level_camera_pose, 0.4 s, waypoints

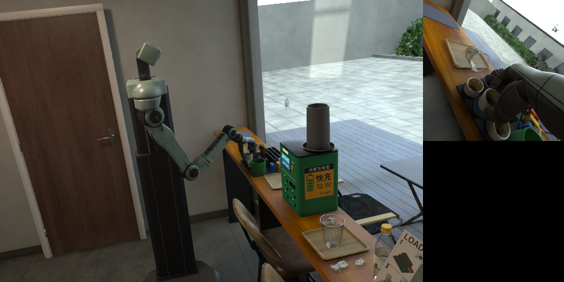R 157 804 2133, 13 98 11, 75 -18 64, 49, tips 20 21 149, 31 89 150, 8 89 149, -14 51 68. Base. Camera 881, -3 31 95, 99 11 0
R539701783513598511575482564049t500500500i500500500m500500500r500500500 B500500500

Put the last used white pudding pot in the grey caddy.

R539703783513598511575482563034t500507499i500497500m500497499r500501500
